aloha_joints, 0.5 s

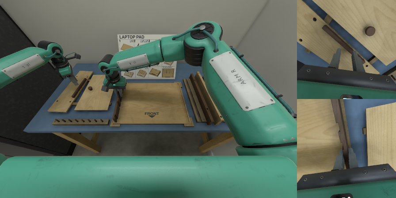R joints 104 -10 -112 77 -71 70 -99, 531 181 39, 0 0 -100, 0 100 0, 12. L joints 88 63 -88 86 -91 90 -37, 619 478 65, 0 0 -100, -86 -51 0, 29. Torso joints 586. Base. Head 0 52. Camera 128 2 505, 62 0 -79, 0 -100 0
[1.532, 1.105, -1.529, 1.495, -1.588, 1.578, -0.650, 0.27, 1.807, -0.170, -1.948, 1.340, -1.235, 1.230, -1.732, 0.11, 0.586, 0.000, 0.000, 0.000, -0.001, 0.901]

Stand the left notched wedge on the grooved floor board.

[1.531, 1.103, -1.527, 1.496, -1.593, 1.582, -0.566, 0.27, 1.803, -0.171, -1.951, 1.340, -1.236, 1.229, -1.730, 0.00, 0.585, 0.000, 0.000, 0.000, -0.002, 0.901]
